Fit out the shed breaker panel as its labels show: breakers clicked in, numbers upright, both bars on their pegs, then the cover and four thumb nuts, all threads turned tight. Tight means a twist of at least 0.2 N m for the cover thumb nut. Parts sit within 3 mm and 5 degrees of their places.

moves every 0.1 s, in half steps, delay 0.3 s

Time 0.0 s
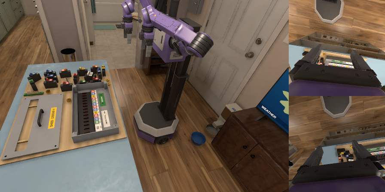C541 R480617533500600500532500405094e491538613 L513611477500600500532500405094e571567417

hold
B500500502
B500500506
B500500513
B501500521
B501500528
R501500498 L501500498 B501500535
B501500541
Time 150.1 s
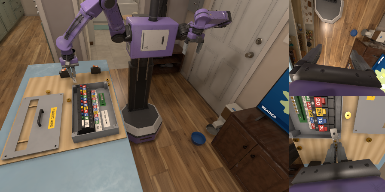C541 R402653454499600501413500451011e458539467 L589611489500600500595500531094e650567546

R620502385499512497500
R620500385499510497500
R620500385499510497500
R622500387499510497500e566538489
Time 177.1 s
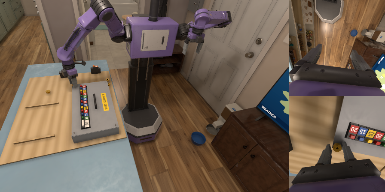C541 R399667452500600500576500435037e456550455 L589611489500600500595500531094e650567546

R500498500502354501500
R500500500502354501500
R500500500499354502500e465480539
R501500503500354500500
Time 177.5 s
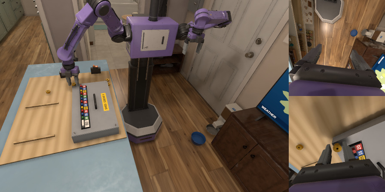C541 R399667452500600500598500518037e451546460 L589611489500600500595500531094e650567546

R500500500500354500500
R500500500500362500500
R501500498500404500500e474492528
R500500500500452500500
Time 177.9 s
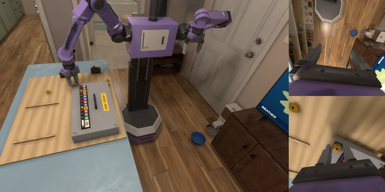C541 R400667452500600500547500588037e444542467 L589611489500600500595500531094e650567546

hold
hold
hold
hold
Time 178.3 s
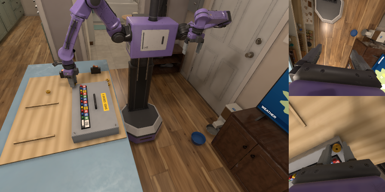C541 R399667452500600500496500600037e439541473 L589611489500600500595500531094e650567546

hold
hold
hold
R498500499
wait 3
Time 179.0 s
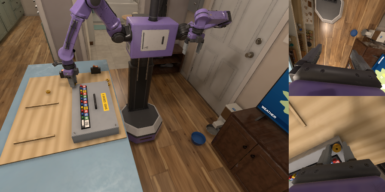C541 R399667452500600500496500600037e439541472 L589611489500600500595500531094e650567546

R502500501500550500463
R504500501500600500500e531508468
R504500501500638500500
R504500501500646500500
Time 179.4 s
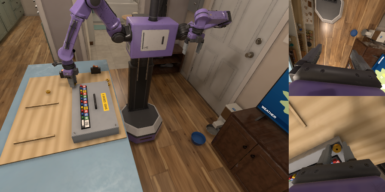C541 R399667452500600500496500600037e439541472 L589611489500600500595500531094e650567546

R503500499500646500500e544520455
R503500499500648500500
R501500498500648500500
R501500498500648500500e539526464
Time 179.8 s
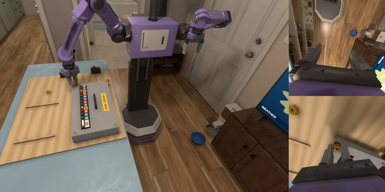C541 R399667453500600500569500573026e444542467 L589611489500600500595500531094e650567546

R499500497500648500500
R499500497500648500500
R497500497500648500500e528524471
R497500497500648500500
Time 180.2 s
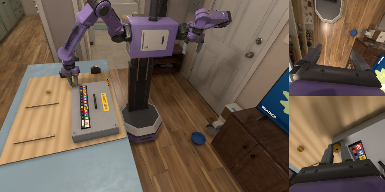C541 R400667453500600500600500491026e451546460 L589611489500600500595500531094e650567546

R495500496500648500500
R494500498500648500500e521522479
R494500498500648500500
R494500500499648502500
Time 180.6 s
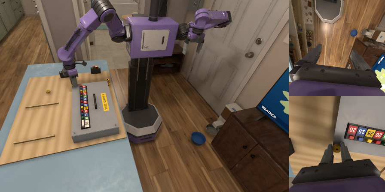C541 R400667453500600500555500417026e457550455 L589611489500600500595500531094e650567546

R494500500499648502500e515516486
R493500502499648502500
R495500503500648500500e514518488
R495500503502648501500
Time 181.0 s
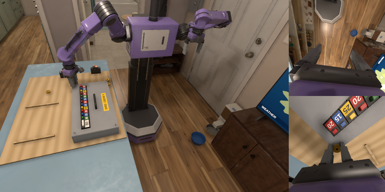C541 R400667452500600500469500405026e460554452 L589611489500600500595500531094e650567546

R496500505502648501500
R496500505502644501500e509512492
R496500505500630500500
R498500506502602501500
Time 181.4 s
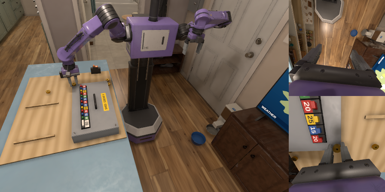C541 R400667452500600500406500465026e462556450 L589611489500600500595500531094e650567546

R498500506502530501500e501504496
R500500506502454501511
R500500506502392501500e495496503
R500500506502366501500
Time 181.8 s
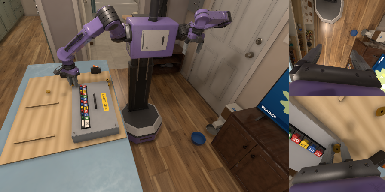C541 R400667452500600500407500537026e464558449 L589611489500600500595500531094e650567546

R499500502500356500500e492492506
R500500500500354500500
R500500500500352500500e489490507
R500500500502352501500
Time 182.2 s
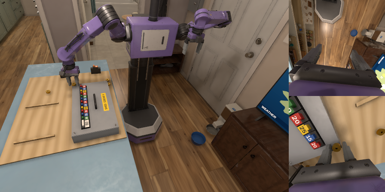C541 R400667453500600500402500478037e463557449 L589611489500600500595500531094e650567546

R500500500500354500500e489488509
R500500500500354500500
R500500500500354500500
R500500500500354500500e483482515
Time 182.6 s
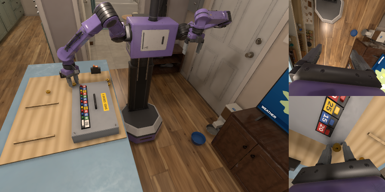C541 R400667452500600500456500410037e461555451 L589611489500600500595500531094e650567546

R500498500502354501500
R500498500502354501500
R500500500500354500500e479480521
R500500500500354500500
